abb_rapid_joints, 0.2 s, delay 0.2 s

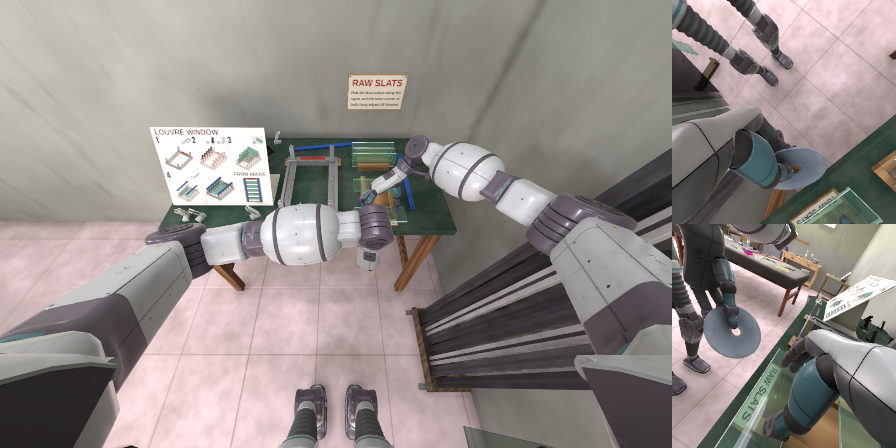R joints 68 36 -73 67 108 -75 -74, 674 -173 49, -20 0 -98, -12 99 2, 88, tips 24 2 153, 34 111 155, 10 111 153. L joints 59 21 -83 113 42 -86 -105, 500 -116 65, 72 -25 -65, 66 -5 75, 0, tips 21 -46 154, 35 -64 155, 9 -65 154. Torso joints 556. Base. Head 0 54. Camera 112 2 726, 58 0 -81, 0 -100 0
T_ROB_R: MoveAbsJ [68.0,36.2,-72.9,67.0,108.4,-75.5,-73.5], vmax, fine, tool0;
T_ROB_R: g_MoveTo 88.4;
T_ROB_R: Set_thumb [24.0,2.2,152.9];
T_ROB_R: Set_index [33.5,111.2,154.7];
T_ROB_R: Set_middle [10.4,110.9,152.5];
T_ROB_L: MoveAbsJ [58.9,21.2,-82.7,112.9,42.0,-85.8,-105.4], vmax, fine, tool0;
T_ROB_L: g_MoveTo 0.0;
T_ROB_L: Set_thumb [20.7,-45.6,153.6];
T_ROB_L: Set_index [34.9,-64.4,155.2];
T_ROB_L: Set_middle [8.9,-64.7,153.6];
Set_torso [555.8];
Set_base [0.0,0.0,0.0];
Set_head [0.1,54.5];

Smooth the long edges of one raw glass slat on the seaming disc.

T_ROB_R: MoveAbsJ [67.0,35.3,-72.7,64.4,109.2,-75.7,-75.7], vmax, fine, tool0;
T_ROB_R: g_MoveTo 85.2;
T_ROB_R: Set_thumb [21.2,5.5,153.8];
T_ROB_R: Set_index [33.4,110.7,154.6];
T_ROB_R: Set_middle [8.7,111.2,154.5];
T_ROB_L: MoveAbsJ [59.3,20.7,-82.3,112.6,42.5,-86.5,-105.2], vmax, fine, tool0;
T_ROB_L: Set_thumb [22.2,-64.6,147.1];
T_ROB_L: Set_index [31.3,-55.3,151.3];
T_ROB_L: Set_middle [8.1,-55.1,148.8];
Set_torso [553.6];
